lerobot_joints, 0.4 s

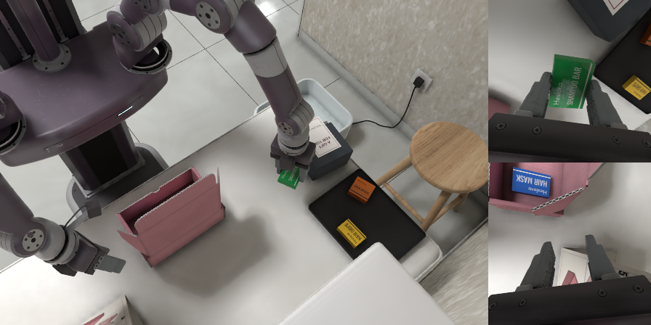R joints 5 18 25 113 61 26 9, 428 -135 878, 20 37 -91, 91 28 31, 44. L joints 19 31 34 83 -1 26 -80, 477 334 814, 10 5 -99, 88 45 11, 51. Torso joints 650. Base. Camera 781 -77 1754, -37 31 -88, 61 79 2
{"right_j1.pos": 5.1, "right_j2.pos": 18.2, "right_j3.pos": 24.8, "right_j4.pos": 113.4, "right_j5.pos": 60.8, "right_j6.pos": 26.1, "right_j7.pos": 8.6, "right_grip.pos": 47, "left_j1.pos": 18.8, "left_j2.pos": 30.7, "left_j3.pos": 33.8, "left_j4.pos": 82.7, "left_j5.pos": -1.5, "left_j6.pos": 26.5, "left_j7.pos": -80.4, "left_grip.pos": 54, "t1.pos": 649.5, "forward.pos": 0.0, "left.pos": 0.0, "turn_left.pos": 0.0}

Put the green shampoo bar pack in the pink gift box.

{"right_j1.pos": 5.2, "right_j2.pos": 18.1, "right_j3.pos": 24.9, "right_j4.pos": 113.4, "right_j5.pos": 61.0, "right_j6.pos": 26.1, "right_j7.pos": 8.5, "right_grip.pos": 47, "left_j1.pos": 14.5, "left_j2.pos": 16.6, "left_j3.pos": 42.5, "left_j4.pos": 100.4, "left_j5.pos": -3.4, "left_j6.pos": 17.8, "left_j7.pos": -42.3, "left_grip.pos": 51, "t1.pos": 649.6, "forward.pos": 0.0, "left.pos": 0.0, "turn_left.pos": 0.0}
